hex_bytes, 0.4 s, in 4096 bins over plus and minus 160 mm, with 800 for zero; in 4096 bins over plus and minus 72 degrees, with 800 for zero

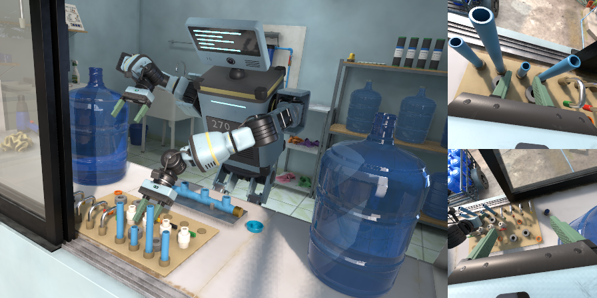R -345 264 1170, -34 74 -58, -86 0 51, 110. L -200 518 867, -33 75 -58, -87 -1 49, 44. Base. Camera 608, 3 29 96, 100 -10 0

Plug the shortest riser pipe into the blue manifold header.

8008008008008008000008A08199B08008008009A9800800800
